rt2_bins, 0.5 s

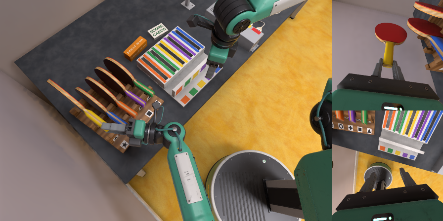R 427 -444 279, -1 0 -100, -32 -95 0, 70. L 763 -252 223, 99 -15 -1, -1 0 -100, 27. Camera 594 -85 828, -3 -35 -94, -100 2 2

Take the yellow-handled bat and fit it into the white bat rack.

0 202 144 168 127 127 77 127 71 98 173 126 127 110 255
